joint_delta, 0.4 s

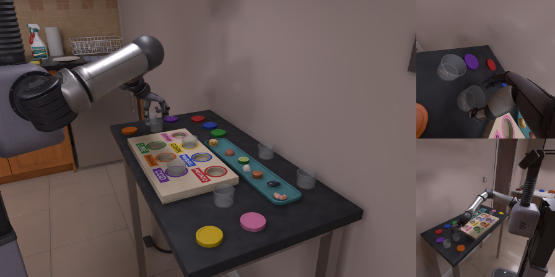R joints 109 1 63 89 70 67 -78, 516 122 918, 0 0 -100, 99 -10 0, 56, tips 12 5 105, 20 74 105, 5 74 105, -8 34 56. Torso joints 758. Base. Camera -124 -900 1336, 61 69 -40, 74 -67 -2

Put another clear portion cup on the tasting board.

R488493490496488493511501t500499500i501500500m500500500r500500500 B500500500
